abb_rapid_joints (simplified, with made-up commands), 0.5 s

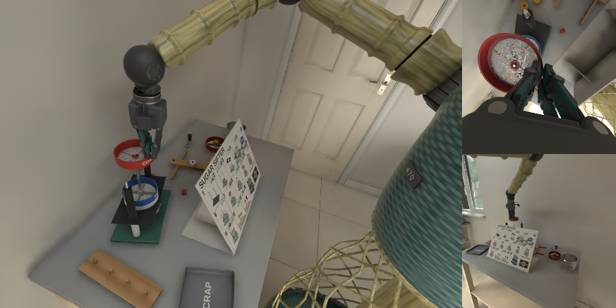R joints 110 24 56 94 -72 -64 -46, 785 -45 306, 0 0 -100, -96 -28 -1, 8. Torso joints 798. Base. Camera 488 408 720, 12 -78 -61, -96 -26 14
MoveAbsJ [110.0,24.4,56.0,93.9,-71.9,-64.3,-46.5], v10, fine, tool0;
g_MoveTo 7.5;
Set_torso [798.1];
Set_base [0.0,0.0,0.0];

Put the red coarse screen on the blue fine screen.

MoveAbsJ [105.8,23.2,54.0,92.5,-74.9,-60.3,-45.8], v150, fine, tool0;
g_MoveTo 0.0;
